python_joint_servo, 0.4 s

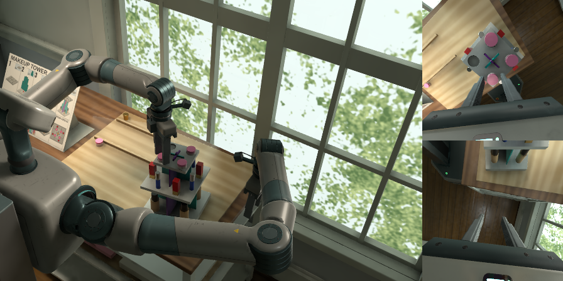R joints 126 76 -122 110 -77 87 121, 494 -480 208, 0 10 -99, 100 0 0, 51. L joints 104 -1 -83 95 104 -95 68, 477 -141 283, 0 0 -100, -50 -87 0, 48. Torso joints 645. Base. Camera -517 -853 1372, 68 36 -64, 50 -86 5
right.servo_j([2.201, 1.328, -2.132, 1.912, -1.337, 1.521, 2.111])
right.gripper.move(0.051)
left.servo_j([1.814, -0.021, -1.455, 1.653, 1.821, -1.655, 1.179])
left.gripper.move(0.048)
torso.move(0.645)
base.move(0.000, 0.000, 0.000)

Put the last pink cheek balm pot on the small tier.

left.servo_j([1.841, -0.015, -1.431, 1.637, 1.850, -1.682, 1.171])
left.gripper.move(0.052)
